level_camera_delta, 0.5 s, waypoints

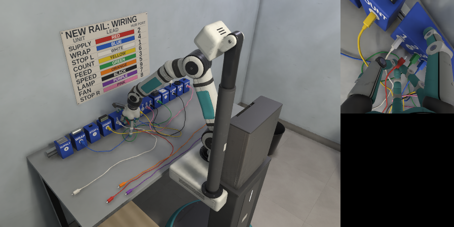R -241 899 1207, -28 92 28, 82 8 56, 9, tips 0 -13 146, 89 -29 145, 7 10 146, -7 10 146, -89 -29 145. Base. Camera 969, 0 57 82, 100 -1 0

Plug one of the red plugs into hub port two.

R490508510499499501491t500502499i510496495m498498499r501498499l491497495 B500500500
